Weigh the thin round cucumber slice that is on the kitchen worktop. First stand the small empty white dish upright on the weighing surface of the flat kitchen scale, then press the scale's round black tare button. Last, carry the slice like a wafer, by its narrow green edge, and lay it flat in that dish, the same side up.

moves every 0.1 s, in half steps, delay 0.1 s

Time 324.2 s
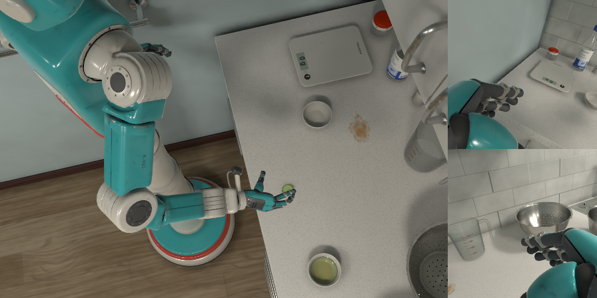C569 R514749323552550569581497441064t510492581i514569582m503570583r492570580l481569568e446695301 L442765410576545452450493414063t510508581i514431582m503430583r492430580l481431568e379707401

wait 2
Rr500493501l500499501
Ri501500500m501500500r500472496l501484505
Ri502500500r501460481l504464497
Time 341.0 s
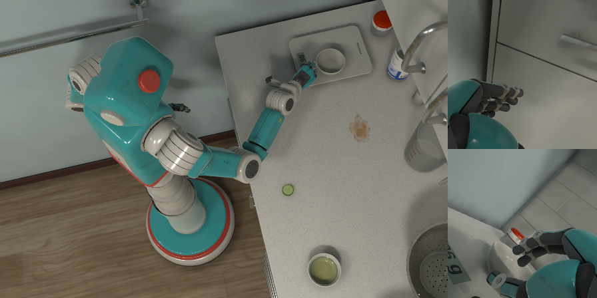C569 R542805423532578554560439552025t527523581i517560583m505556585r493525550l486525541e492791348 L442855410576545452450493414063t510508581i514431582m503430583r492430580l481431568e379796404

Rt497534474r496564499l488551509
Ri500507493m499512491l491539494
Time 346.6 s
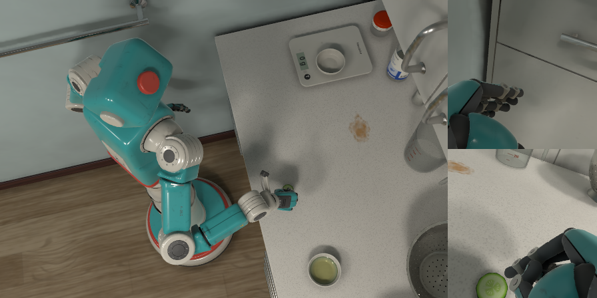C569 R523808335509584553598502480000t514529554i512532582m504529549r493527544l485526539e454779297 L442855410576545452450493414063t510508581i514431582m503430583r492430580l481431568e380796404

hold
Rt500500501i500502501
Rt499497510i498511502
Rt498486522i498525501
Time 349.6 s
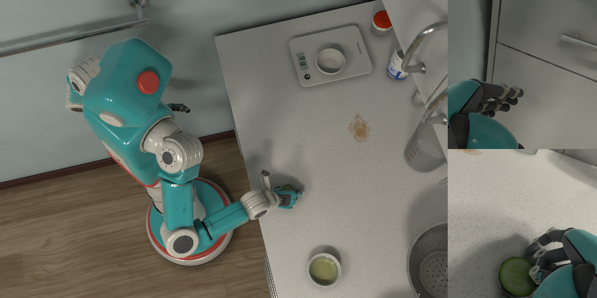C569 R524820339509584553598501480024t510508572i511554572m504529549r493527543l486526540e455785302 L442855410576545452450493414063t510508581i514431582m503430583r492430580l481431568e380796404

Rt500503500i500495500
Rt500502500i500495500
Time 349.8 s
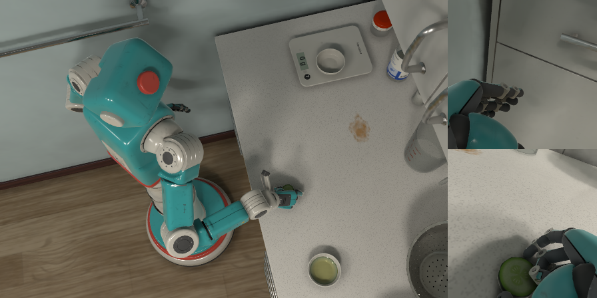C569 R524820339509584553598502480021t510510572i511552572m504529549r493527543l486526540e454785302 L442855410576545452450493414063t510508581i514431582m503430583r492430580l481431568e380796404

Rt500502500i500495500
Rt500502500i499500500
Rt500503500
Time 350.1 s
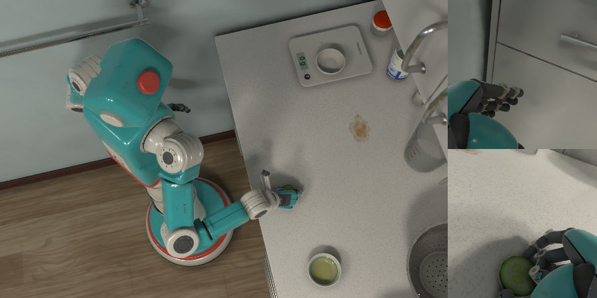C569 R524820339509584553598502480019t510511572i511551573m504529549r493527543l486526540e455785302 L443855410576545452450493414063t510508581i514431582m503430583r492430580l481431568e380796404

Rt501505500
hold
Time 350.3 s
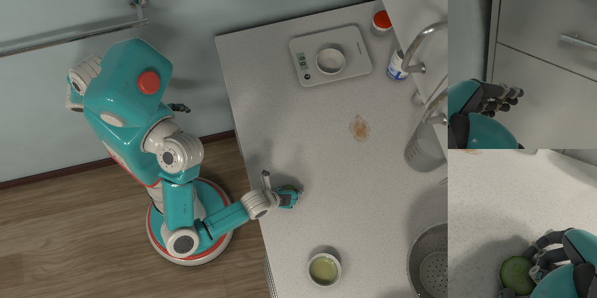C569 R524820339509584553598502480019t510512572i510552572m504529549r493527543l486526540e454785302 L442855410576545452450493414063t510508581i514431582m503430583r492430580l481431568e380796404

Rt500501500i500498500
R499500498t499502499i500495500m500500498r500500499l501500498
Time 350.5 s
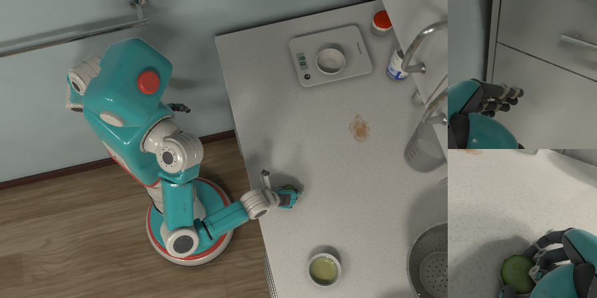C569 R524820339509584553598502480017t511514572i510553572m504529549r493527543l486526540e454785302 L442855410576545452450493414063t510508581i514431582m503430583r492430580l481431568e380796404

Rr500500498
R497494499m500500498
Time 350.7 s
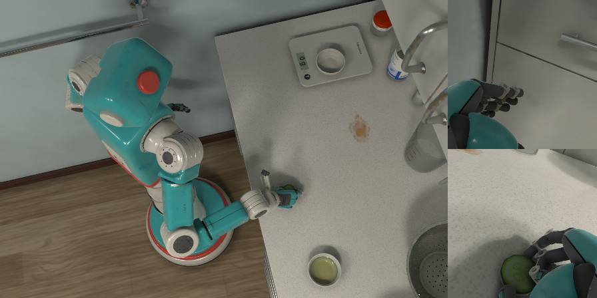C569 R524820339509584553598502481017t510514572i510552572m504529548r493527543l486526539e455785302 L442855410576545452450493414063t510508581i514431582m503430583r492430580l481431568e380796404

R497486499m500500498r500500498l500500498
R497480499m500500498
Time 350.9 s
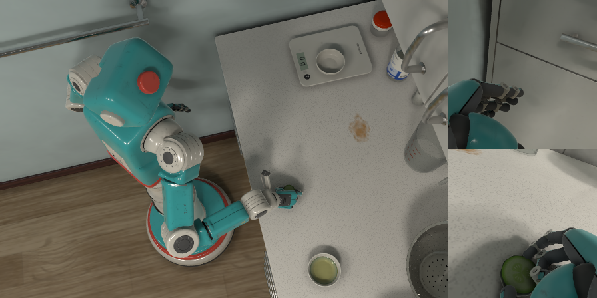C569 R524819339509584553598502481017t510513572i510551573m504529547r493527542l486526538e454785302 L443855410576545452450493414063t510508581i514431582m503430583r492430580l481431568e380796404

R498474501t501504499m500500498
R499462503r500501499l500501499
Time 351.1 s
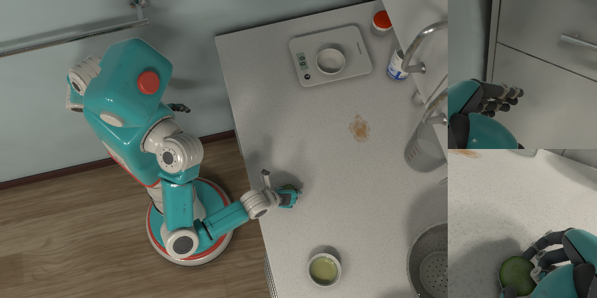C569 R524817339509584553598502480017t510513572i510550573m504529546r494526541l486526537e455784301 L442855410576545452450493414063t510508581i514431582m503430583r492430580l481431568e380796404

R501452504
R502454506
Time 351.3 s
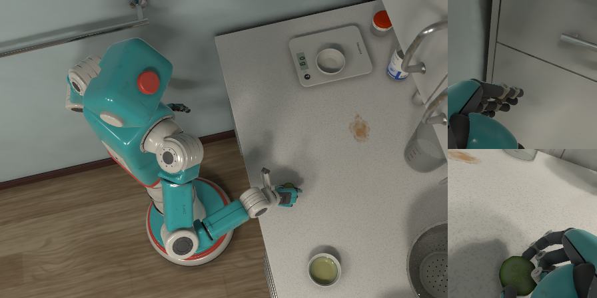C569 R524813339509584553598502480016t510514572i510550573m504529545r494527540l486526536e455783300 L442855410576545452450493414063t510508581i514431582m503430583r492430580l481431568e380796404

R501464508
R500480504
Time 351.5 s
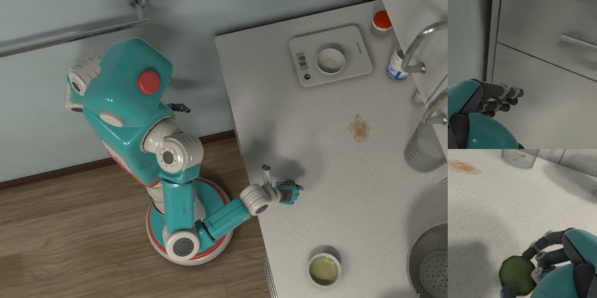C569 R525808340509584553598502480016t510514572i510550573m504529545r494527540l486527536e457782299 L442855410576545452450493414063t510508581i514431582m503430583r492430580l481431568e380796404

hold
hold
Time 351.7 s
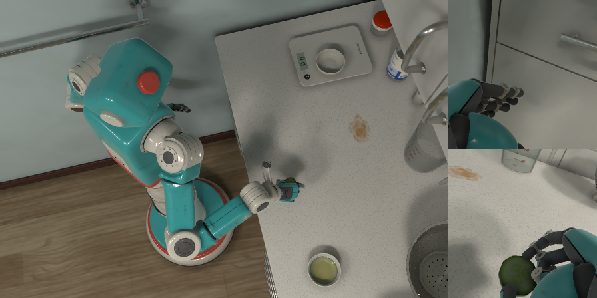C569 R525807341509584553598502480016t511514572i510550573m504529545r494527540l486527536e457782299 L442855410576545452450493414063t510508581i514431582m503430583r492430580l481431568e380796404

hold
R503494514499496498500
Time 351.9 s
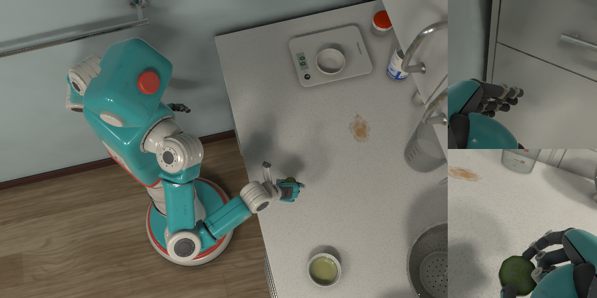C569 R525807341509584553598502480016t511514572i510550573m504529545r494527540l486527536e457782299 L442855410576545452450493414063t510508581i514431582m503430583r492430580l481431568e380796404

R510486532499494498500
R518476558497492497500
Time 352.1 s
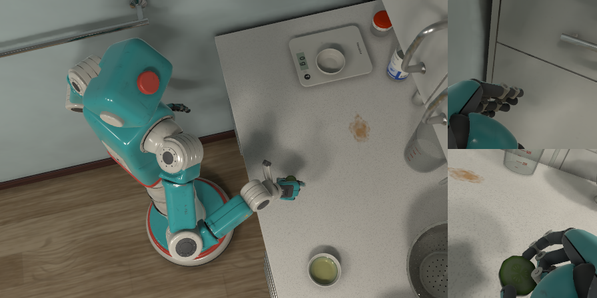C569 R526805344509584553598501483016t511514572i510550573m504529545r494527540l486527536e460783300 L442855410576545452450493414063t510508581i514431582m503430583r492430580l481431568e380796404

R525468578496490495500
R531460593495488493500
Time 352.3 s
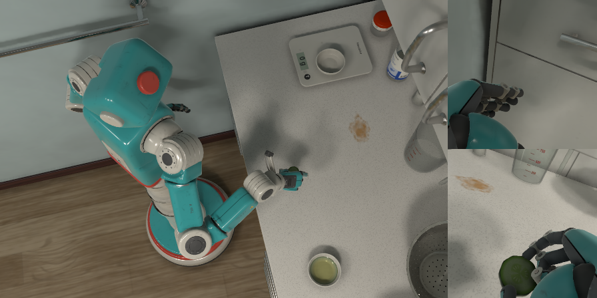C569 R529802352508585552599499486016t511514572i510550573m504529545r494527540l486527536e467785303 L442855410576545452450493414063t510508581i514431582m503430583r492430580l481431568e380796404

R533458599493486494500
R532456601493486494500
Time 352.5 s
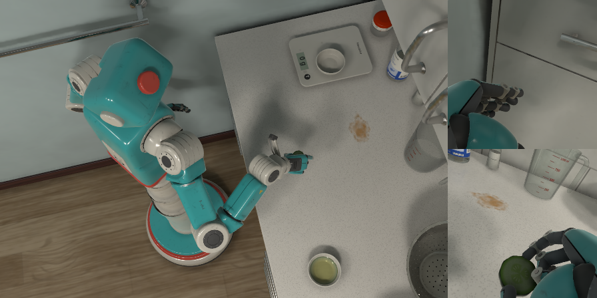C569 R532798362508586550600497491016t511514572i510550573m504529545r494527540l486527536e479786307 L443855410576545452450493414063t510508581i514431582m503430583r492430580l481431568e380796404

R531456599494486496500
R531456599493488494500
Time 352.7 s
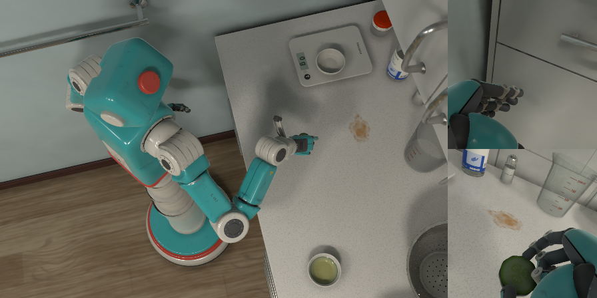C569 R535795370507587549600495495016t511514572i510550573m504529545r494527540l486527536e484785310 L443855410576545452450493414063t510508581i514431582m503430583r492430580l481431568e380796404

R533456599495488493500
R533454599495486493500
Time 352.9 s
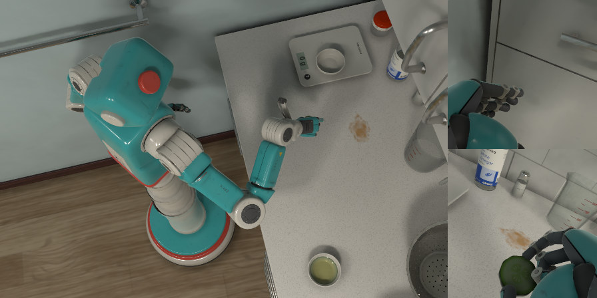C569 R540789383507588546600493500016t511514572i510550573m504529545r494527540l486527536e498782322 L443855410576545452450493414063t510508581i514431582m503430583r492430580l481431568e379796404

R532454601495486493500
R531454604495486493500t500503500i501496499
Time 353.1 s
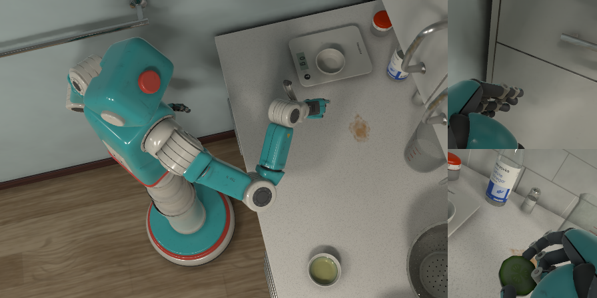C569 R544785394506589545599491505016t511514572i510550573m504529545r494527540l486527536e503780333 L443855410576545452450493414063t510508581i514431582m503430583r492430580l481431568e379796404

R530452602495486493500t500504500
R530452602495486491500
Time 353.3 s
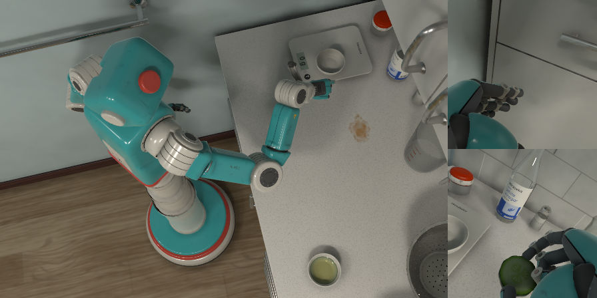C569 R548781405505590543599489510016t510513572i511550573m504529545r494527540l486527536e506776345 L443855410576545452450493414063t510508581i514431582m503430583r492430580l481431568e379796404

R531452599495486491500
R530456596495486493500
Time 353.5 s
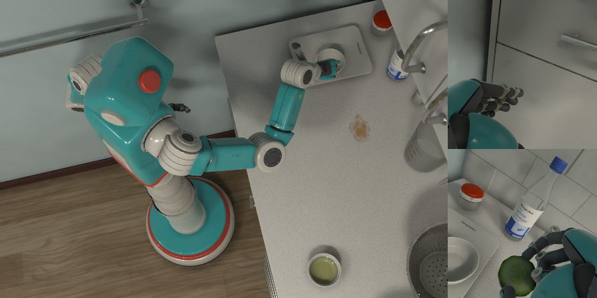C569 R551776415506591541598487516016t510514573i511550573m504529545r494527540l486527536e508771356 L443855410576545452450493414063t510508581i514431582m503430583r492430580l481431568e379796404

R528460586496488495500
R520468563496492495500
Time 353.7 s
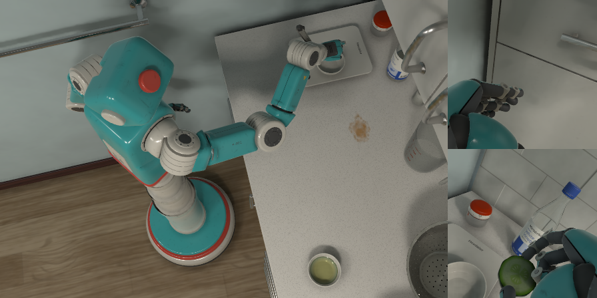C569 R555772425505592539597485521016t510514573i511550573m504529545r494527540l486527536e507763366 L442855410576545452450493414063t510508581i514431582m503430583r492430580l481431568e379796404

R511478541499494496500
R505490518
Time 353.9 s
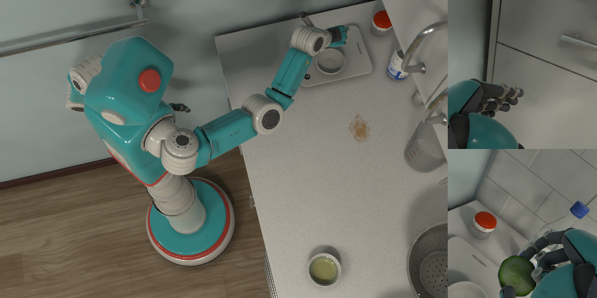C569 R556769430506592538596484523016t510514573i511550573m504529545r494527540l486527536e505757371 L442855410576545452450493414063t510508581i514431582m503430583r492430580l481431568e379796404

hold
hold
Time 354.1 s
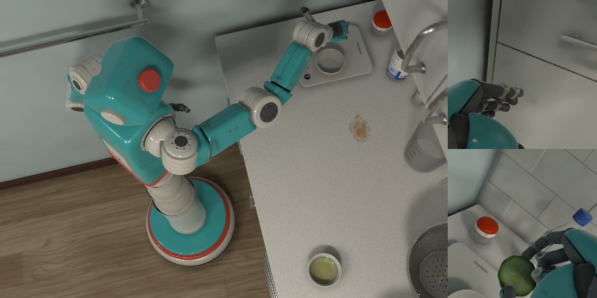C569 R556769431506592539596484524016t510514573i511550573m504529545r494527540l486527536e505756372 L442855410576545452450493414063t510508581i514431582m503430583r492430580l481431568e379796404

hold
hold
R497498497
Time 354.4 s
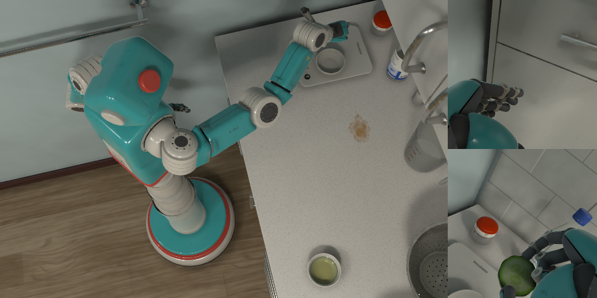C569 R556769431506592539596484523016t510514573i511550573m504529545r494527540l486527536e505756372 L442855410576545452450493414063t510508581i514431582m503430583r492430580l481431568e379796404

R497500497
R497506497e498504505 L499506498e504508505
R497518497e497520508 L499520498e502520506
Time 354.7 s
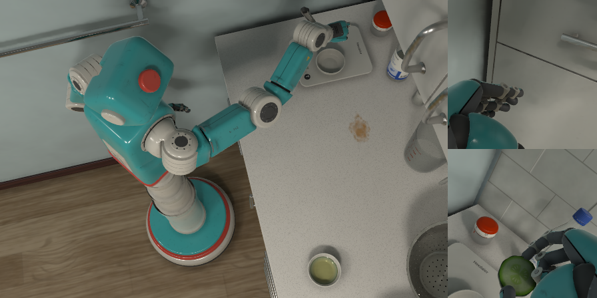C569 R557770431506592539596484523016t510514573i511550573m504529545r494527540l486527536e505756372 L442855410576545452450493414063t510508581i514431582m503430583r492430580l481431568e380796404

R497534497e497536508 L497534499e502534506
R497546497e497548508 L497544499e506542504
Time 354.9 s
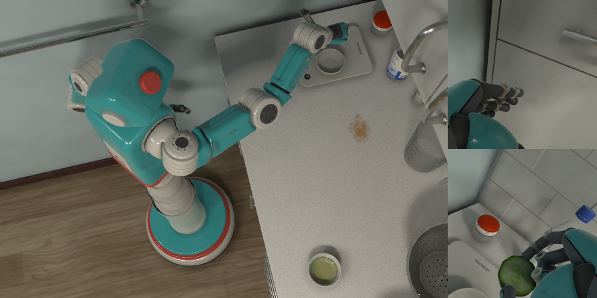C569 R557773431506592539596484523016t510514573i511550573m504529545r494527540l486527536e505761373 L442859410576545452450493414063t510508581i514431582m503430583r492430580l481431568e380800404

R497552497e497552508 L499550498e512546504
R497546497500500500500e498548505 L499546498e508544503
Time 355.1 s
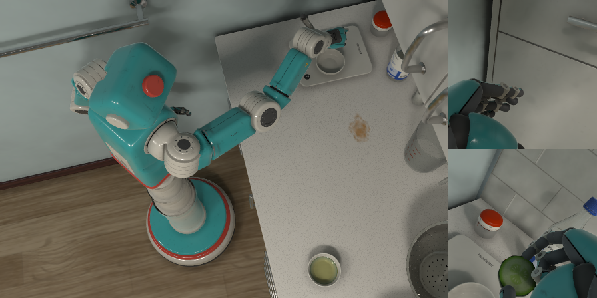C569 R556779431506592539596484523016t510514573i511550573m504529545r494527540l486527536e504767373 L442865410576545452450493414063t510508581i514431582m503430583r492430580l481431568e381804404

R497542497e500546504 L499544498e506544504
R497540497e500546504 L499542498e503542503
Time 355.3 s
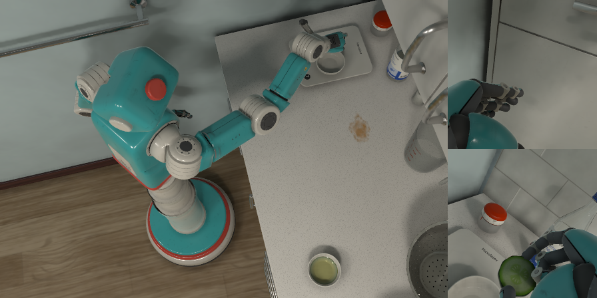C569 R557784431506592538596484523016t510514573i511550573m504529545r494527540l486527536e504772373 L442869410576545452450493414063t510508581i514431582m503430583r492430580l481431568e381809405

R497540497e500546506 L499540498e501542504
R497540497e500544506 L497540499e500542504
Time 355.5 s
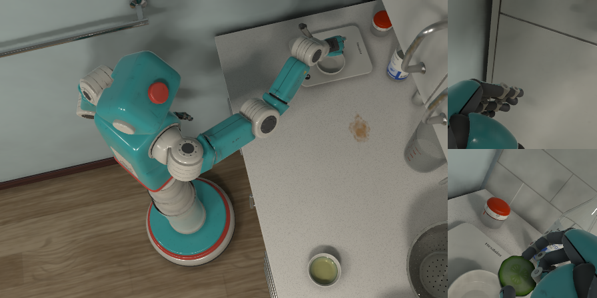C569 R557789431506592538596484523016t510514573i511550573m504529545r494527540l486527536e504777374 L442874410576545452450493414063t510508581i514431582m503430583r492430580l481431568e381813405

R497540497t502504498i500497499e500546506 L498542501e501542504
R497540497e500546506 L500542500e501542504
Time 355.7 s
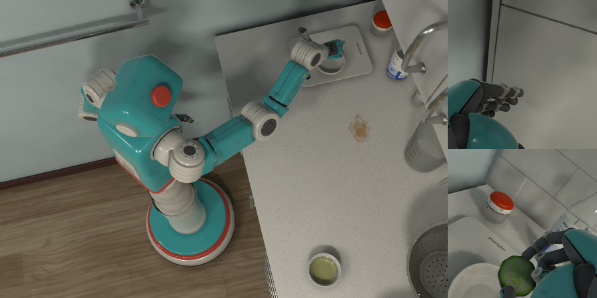C569 R556793431506592539596484523016t510514573i511550573m504529545r494527540l486527536e505783374 L442878410576545452450493414063t510508581i514431582m503430583r492430580l481431568e381818405

R497540497e500546506 L499540498e501542504
R497540497e500546506 L499540498e500540504
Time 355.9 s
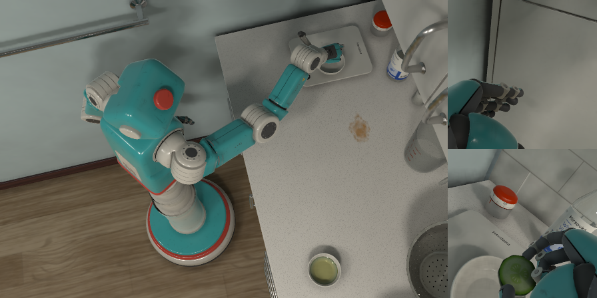C569 R556798431505592538596485523016t512514572i511550572m504529545r494527540l486527536e505788374 L442883410576545452450493414063t510508581i514431582m503430583r492430580l481431568e381822405

R498534494t499503499e500544506 L500536500e496540506
R498524494e501536508 L500524500e491534504
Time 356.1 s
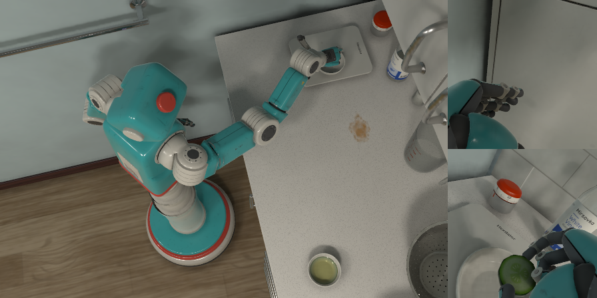C569 R556802431506592538596484523016t512514572i511550572m504529545r494527540l486527536e505793375 L442887410576545452450493414063t510508581i514431582m503430583r492430580l481431568e381827406

Re499518509 L499510498e493518503
hold
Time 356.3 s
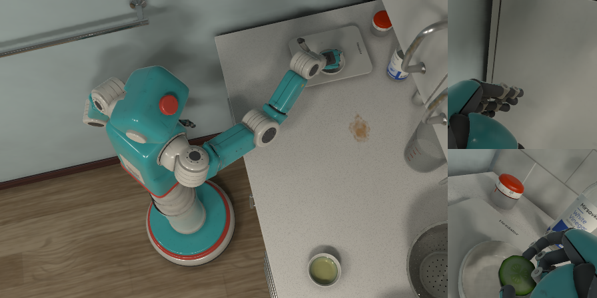C569 R557803431506592538596484523016t511513572i511550572m504529545r494527540l486527536e505796376 L442888410576545452450493414063t510508581i514431582m503430583r492430580l481431568e380829406

hold
L500500500
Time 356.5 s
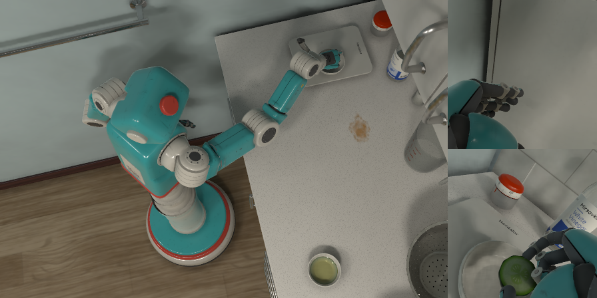C569 R556803431506592539596484523016t511513572i511550572m504529545r494527540l486527536e505796376 L442888410576545452450493414063t510508581i514431582m503430583r492430580l481431568e380829406

hold
hold
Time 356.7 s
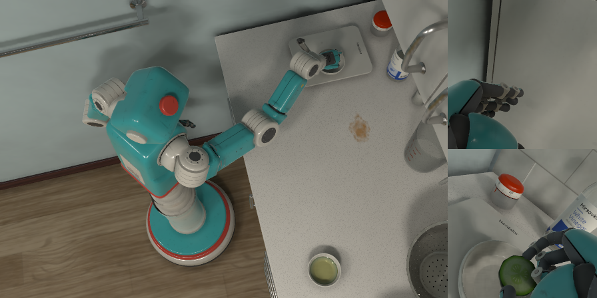C569 R556803431506592539596484523016t511513572i511550572m504529545r494527540l486527536e505796376 L442888410576545452450493414063t510508581i514431582m503430583r492430580l481431568e380829406

R506506504
R513514512499502498500
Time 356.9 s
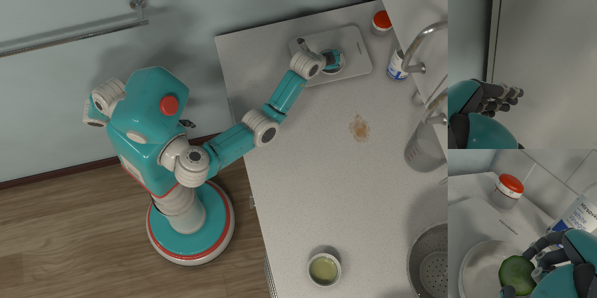C569 R557803431505592538596485523016t511513572i511550572m504529545r494527540l486527536e505795376 L442888410576545452450493414063t510508581i514431582m503430583r492430580l481431568e380829406

R516524513
R512532508
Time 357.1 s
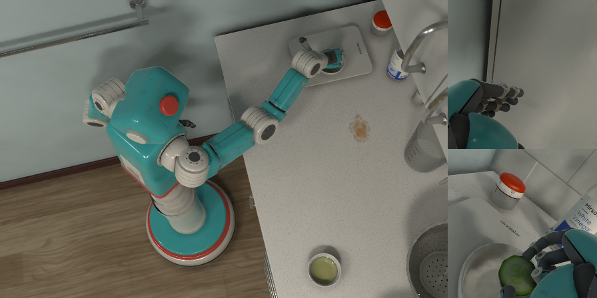C569 R559806433506592538596484523016t511513572i511550572m504529545r494527540l486527536e504793378 L442888410576545452450493414063t510508581i514431582m503430583r492430580l481431568e380829406

R505528502
R499520498
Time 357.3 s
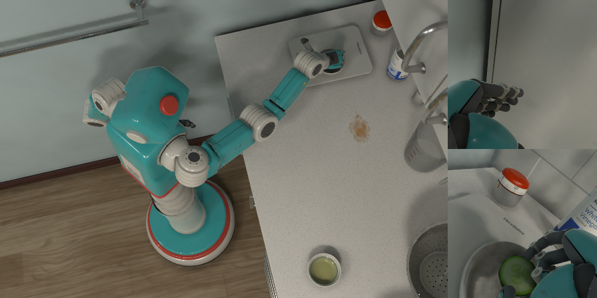C569 R560809434506592538596484523016t511513572i511550572m504529545r494527540l486527536e504792378 L442888410576545452450493414063t510508581i514431582m503430583r492430580l481431568e380829406

R497518497
R497516497
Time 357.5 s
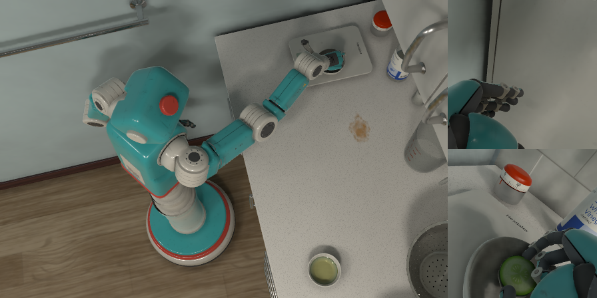C569 R560811434507592538596484523016t511513572i511550572m504529545r494527540l486527536e504793378 L442888410576545452450493414063t510508581i514431582m503430583r492430580l481431568e380829406

hold
R496502495
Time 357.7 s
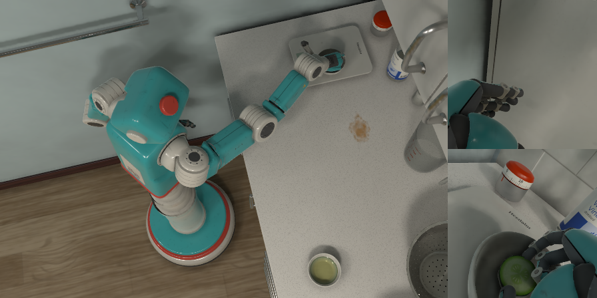C569 R560812434507592538596484523016t511513572i511550572m504529545r494527540l486527536e504793378 L442888410576545452450493414063t510508581i514431582m503430583r492430580l481431568e380829406

hold
hold
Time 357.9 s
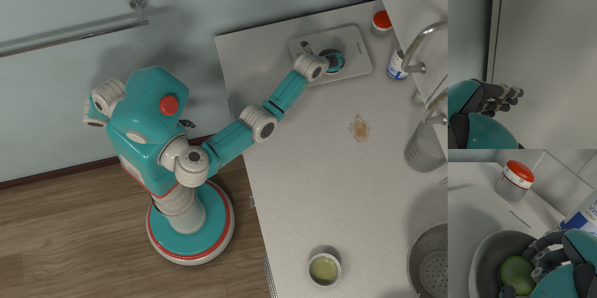C569 R560812434507592538596484523016t511513572i511550572m504529545r494527540l486527536e504793378 L442888410576545452450493414063t510508581i514431582m503430583r492430580l481431568e380829406

hold
hold
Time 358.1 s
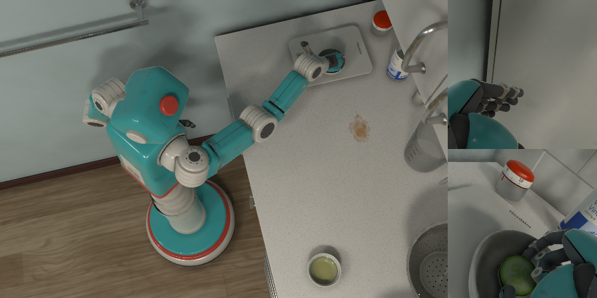C569 R560812434507592538596484523016t511513572i511550572m504529545r494527540l486527536e504793378 L442888410576545452450493414063t510508581i514431582m503430583r492430580l481431568e380829406

R496498495
R495498493
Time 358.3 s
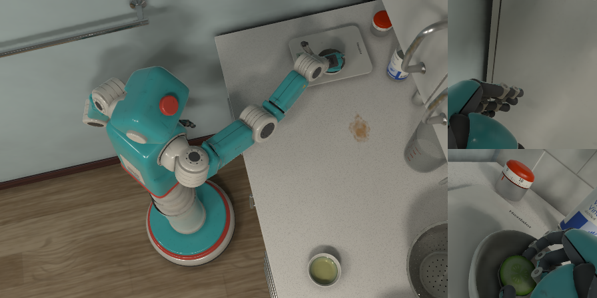C569 R560812434507592538596484523016t511513572i511550572m504529545r494527540l486527536e504794378 L442889410576545452450493414063t510508581i514431582m503430583r492430580l481431568e380829406

hold
hold
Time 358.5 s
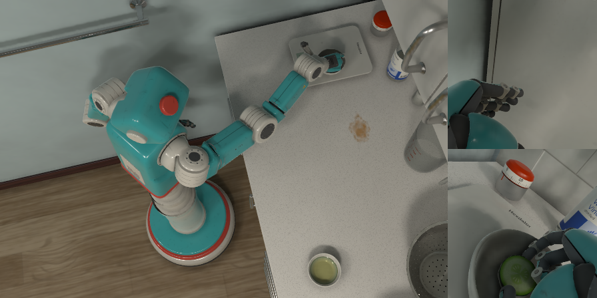C569 R560812434507592538596484523016t511513572i511550572m504529545r494527540l486527536e504794378 L442889410576545452450493414063t510508581i514431582m503430583r492430580l481431568e380829406

R496500495
hold
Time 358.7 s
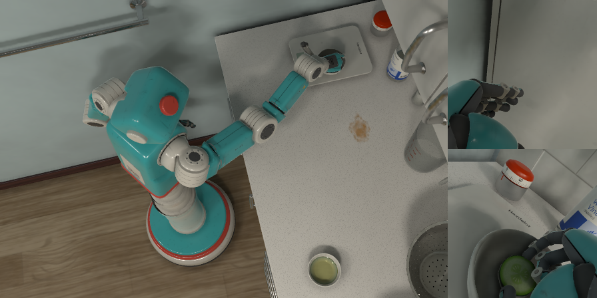C569 R560812434507592538596484523016t511513572i511550572m504529545r494527540l486527536e504794377 L442888410576545452450493414063t510508581i514431582m503430583r492430580l481431568e380829406

Ri500498500
Rt500501500i500499500
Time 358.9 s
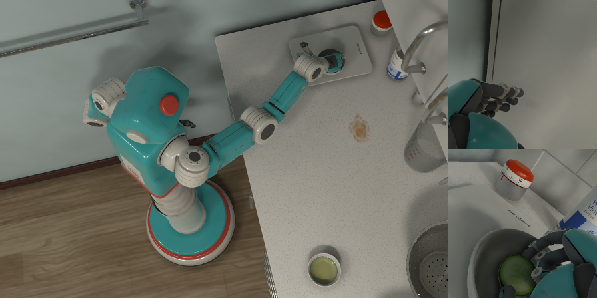C569 R560812433507592538596484523016t511514572i511550572m504529545r494527540l486527536e504795377 L442889410576545452450493414063t510508581i514431582m503430583r492430580l481431568e380829406

Rt500499500i500501500
Rt500497500i500503500
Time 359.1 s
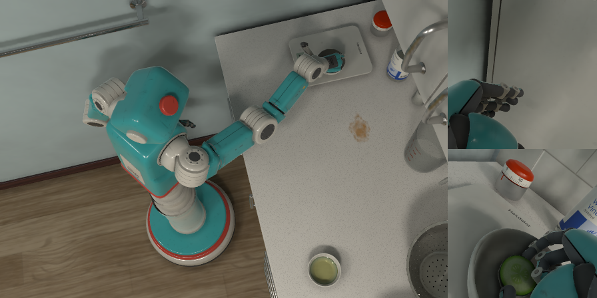C569 R560812433507592538596484523017t511513572i510551573m504529545r494527540l486527536e504795377 L442889410576545452450493414063t510508581i514431582m503430583r492430580l481431568e380829406

Rt500496500i500503500
hold
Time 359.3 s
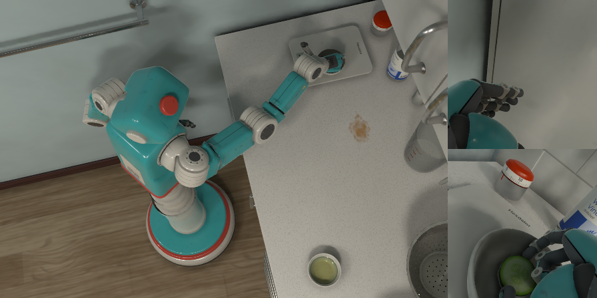C569 R560812433507592538596484523017t511513572i510552572m504529545r494527540l486527536e504795377 L442889410576545452450493414063t510508581i514431582m503430583r492430580l481431568e380829406

hold
Rt499495500
